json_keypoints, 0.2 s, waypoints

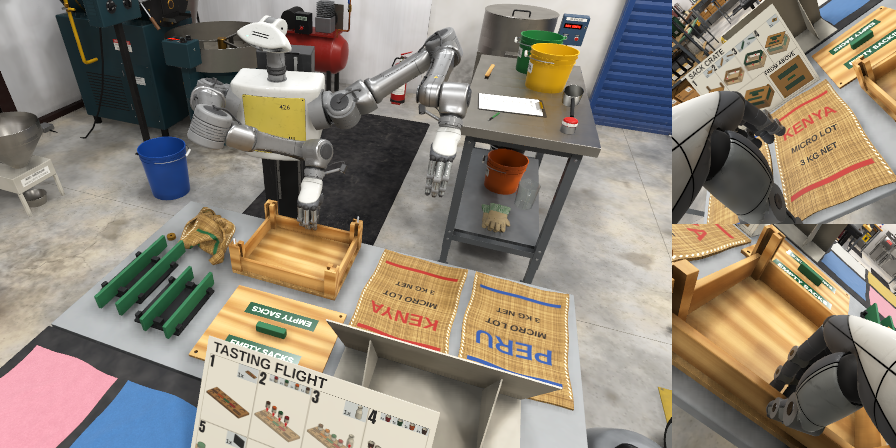R 447 179 57, 1 0 -100, 99 -16 1, 5, tips 17 40 134, 25 61 136, 6 60 136, -12 59 132. L 481 528 273, 0 -1 -100, -99 16 0, 104, tips 9 10 133, 25 -112 135, 6 -113 135, -11 -113 131. Base. Camera 1584 356 918, -80 -7 -60, -11 99 2
{"right": {"points": [446.0, 178.5, 177.1, 435.0, 181.1, 57.0, 459.3, 177.1, 57.3], "thumb": [16.8, 39.9, 134.5], "index": [24.7, 61.0, 135.9], "middle": [6.1, 60.3, 135.6], "ring": [-12.0, 59.4, 131.7]}, "left": {"points": [480.6, 528.7, 392.6, 419.7, 538.0, 272.4, 541.7, 517.7, 272.7], "thumb": [8.8, 9.9, 133.1], "index": [24.8, -112.3, 134.9], "middle": [6.5, -112.6, 135.3], "ring": [-11.3, -113.2, 131.3]}, "base": [0.0, 0.0, 0.000]}

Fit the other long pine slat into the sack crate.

{"right": {"points": [446.4, 179.1, 176.7, 437.7, 181.1, 56.6, 457.4, 177.9, 56.8], "thumb": [16.7, 39.8, 133.6], "index": [24.7, 60.9, 136.9], "middle": [6.1, 59.3, 135.6], "ring": [-12.0, 59.4, 132.7]}, "left": {"points": [480.5, 528.8, 392.2, 419.7, 537.9, 272.1, 541.7, 517.5, 272.4]}, "base": [0.0, -0.1, 0.000]}
